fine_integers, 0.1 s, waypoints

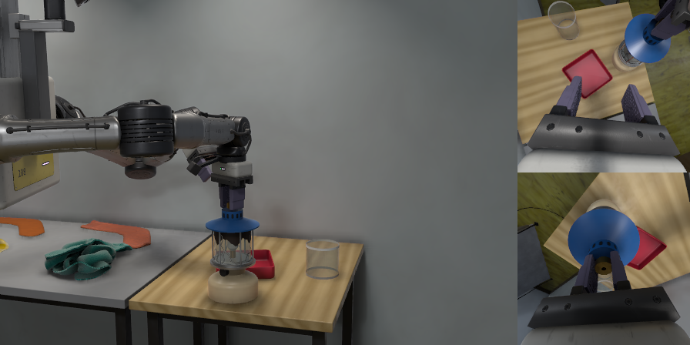R 537 77 234, 0 0 -100, -74 68 0, 24. L 472 260 275, 52 -37 -77, -58 -82 0, 65. Base. Camera 718 -1336 562, -8 98 -18, 100 8 -1
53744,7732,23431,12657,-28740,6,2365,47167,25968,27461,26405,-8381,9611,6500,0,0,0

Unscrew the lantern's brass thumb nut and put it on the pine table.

53739,7764,23228,24104,-20125,-2,21,47192,26027,27560,26446,-8488,9631,6500,-14,-27,-2
